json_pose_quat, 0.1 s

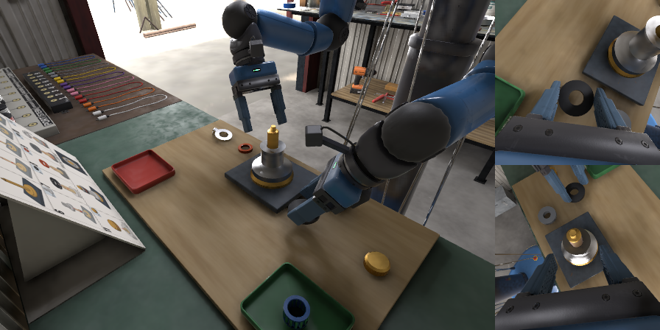R 489 -129 145, 19 54 -82, 94 -34 0, 72. L 566 47 72, 19 -54 -82, -94 -34 0, 56. Base. Camera 886 257 441, -53 -60 -60, -73 68 -3
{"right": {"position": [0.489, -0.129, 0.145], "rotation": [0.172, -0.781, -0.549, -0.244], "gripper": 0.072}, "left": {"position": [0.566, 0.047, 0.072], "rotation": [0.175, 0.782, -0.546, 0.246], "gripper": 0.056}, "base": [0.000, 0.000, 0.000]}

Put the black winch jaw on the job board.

{"right": {"position": [0.489, -0.129, 0.144], "rotation": [0.173, -0.780, -0.548, -0.246]}, "left": {"position": [0.566, 0.047, 0.071], "rotation": [0.173, 0.782, -0.546, 0.246], "gripper": 0.048}}
